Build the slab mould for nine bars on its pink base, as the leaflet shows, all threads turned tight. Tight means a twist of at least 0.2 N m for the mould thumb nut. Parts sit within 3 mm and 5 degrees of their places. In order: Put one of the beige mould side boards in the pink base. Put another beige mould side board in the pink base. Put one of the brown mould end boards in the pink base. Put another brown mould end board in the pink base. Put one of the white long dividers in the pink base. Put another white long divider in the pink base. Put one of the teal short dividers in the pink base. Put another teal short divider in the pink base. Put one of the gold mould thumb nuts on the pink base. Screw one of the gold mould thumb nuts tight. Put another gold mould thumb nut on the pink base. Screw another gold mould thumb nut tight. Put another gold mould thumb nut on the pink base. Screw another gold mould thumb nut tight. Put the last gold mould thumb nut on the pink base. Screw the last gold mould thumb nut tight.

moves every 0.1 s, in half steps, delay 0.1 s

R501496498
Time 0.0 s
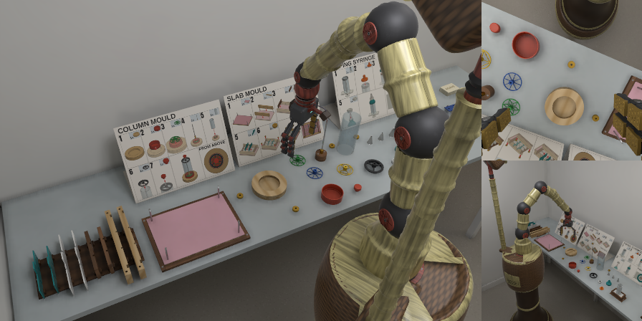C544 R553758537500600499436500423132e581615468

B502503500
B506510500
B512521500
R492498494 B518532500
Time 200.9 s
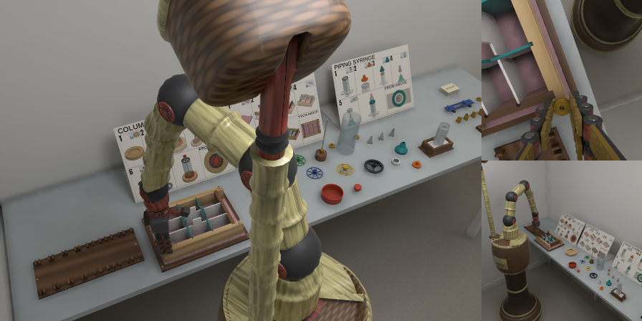C544 R441806467501600500501500400022e473641440

R504496501500630500500
R504496501500630500500
R504496499500630500500
R504496499500630500500
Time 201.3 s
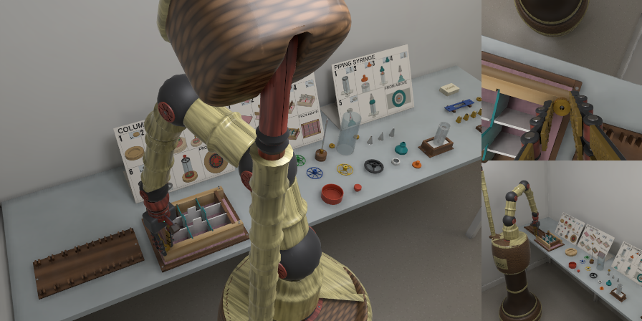C544 R441806467501600500422500437022e473641440

R504496499500630500500
R504496499500630500500
R504496499500628500500
R504496499500628500500
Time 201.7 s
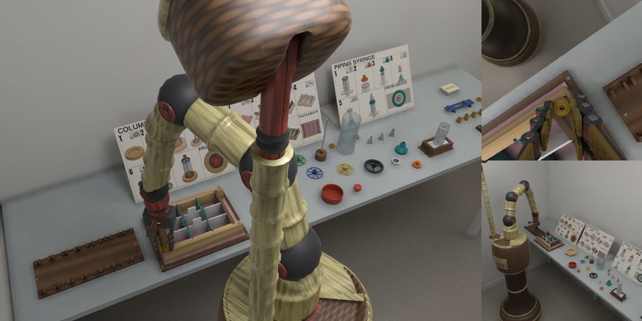C544 R441806467501600499402501522022e473641440

R504496499500630500500
R504496499500630500500
R502496500500630500500
R502496500500630500500
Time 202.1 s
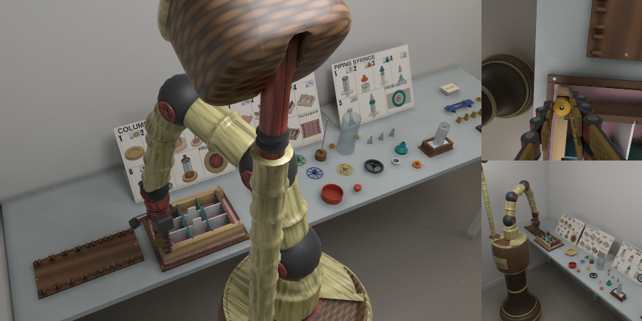C544 R441806466500600499456501590022e473641440

R502496500500630500500
R502496500500620500500
R502496500500578500500
R502496500500534500500
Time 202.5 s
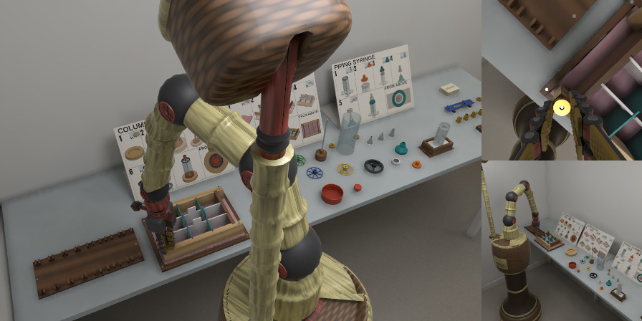C544 R441806466500600500539500592022e473641440

hold
hold
R502496500500498500510
R502496500500498500507
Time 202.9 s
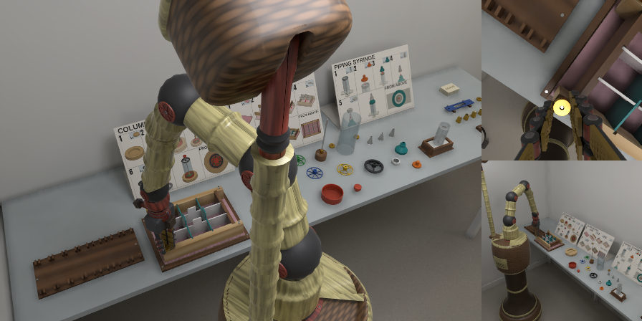C544 R441806466500600500545500589022e473641440

R502496500500500500500
hold
hold
hold
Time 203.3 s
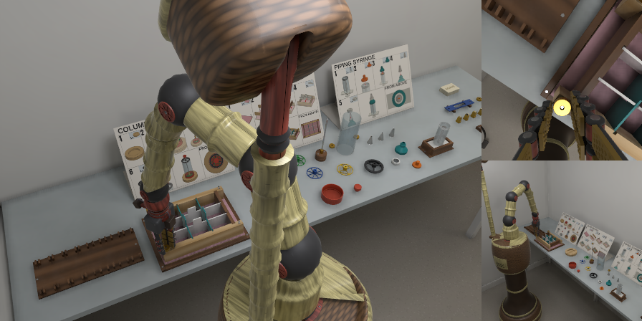C544 R441806466500600500545500589029e473641440

R504498501500492500500
R504498501500450500500
R504498501500404500500
R504496499500376500500
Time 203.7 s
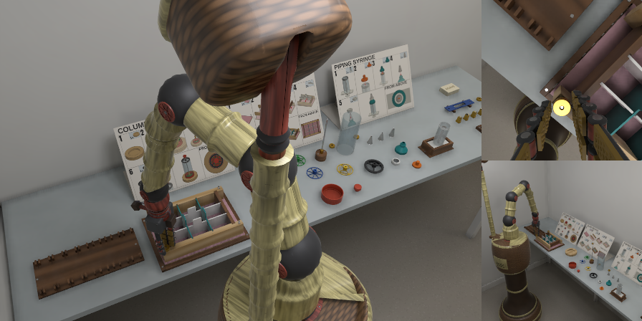C544 R441806466500600500525500597029e473641440

R504496499500370500500
R504496499500370500500
R504498501500372500500
R502498501500372500500
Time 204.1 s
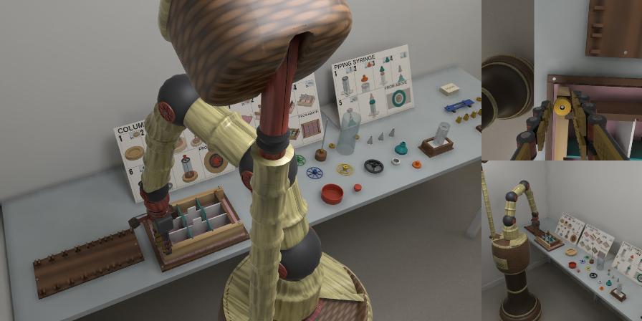C544 R441806466501600500440500580029e473641439

R502498501500370500500
R502496500500370500500
R504496499498370500500
R504496501498372500500
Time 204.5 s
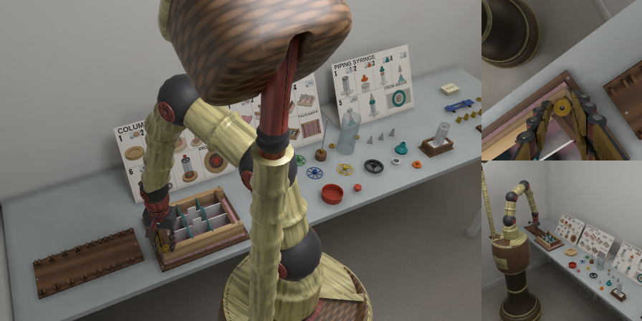C544 R441806466501600500400501503029e473641439

R502498501500372500500
R502498501500370500500
R502496500500370500500
R502496501500370500500
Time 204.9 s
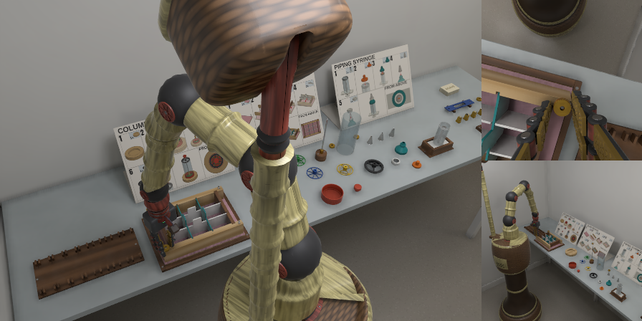C544 R441806467501600499444500417029e473641440

R502496500500372502500
R502498500500372502500
R502498500500370500500
R502498501500370500500
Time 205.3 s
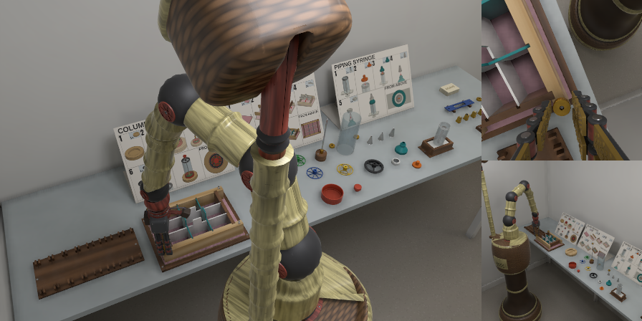C544 R441806466500600500519500402029e473641440

R502496501500370500500
R502496500500372500500
R502496500500370500500
R504498499500370502500
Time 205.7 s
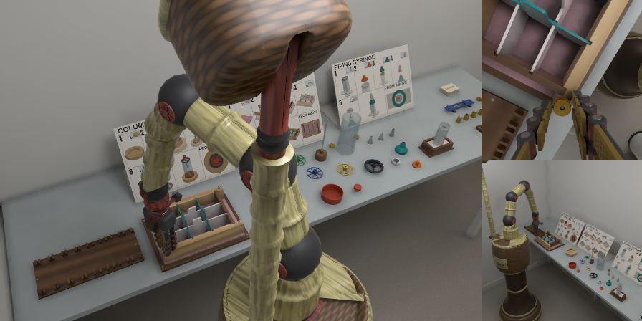C544 R441806467501600500589499454029e473641440

R504498499500370502500
R504496499500372500500
R502496500500380500500
R502496500500420500500
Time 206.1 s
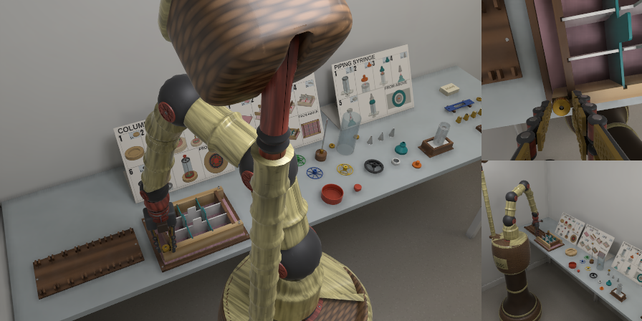C544 R441806466501600500587500549029e473641439

hold
hold
hold
R502498501500500500482
hold
